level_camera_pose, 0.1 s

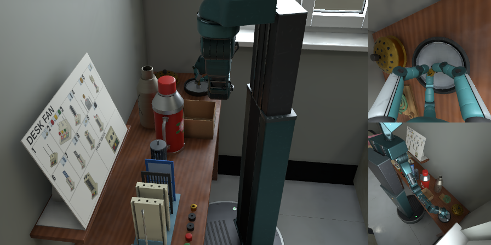R 45 1035 1738, -30 89 34, 57 46 -69, 11, tips 0 -11 149, 13 8 151, -13 8 151. Base. Camera 1094, -2 60 80, 100 3 0
R511759685470589534557546431011t500500500i500500500m500500500 B500500500

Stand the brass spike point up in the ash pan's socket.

R511761685470589534557546431000t500505498i482492489m519492489
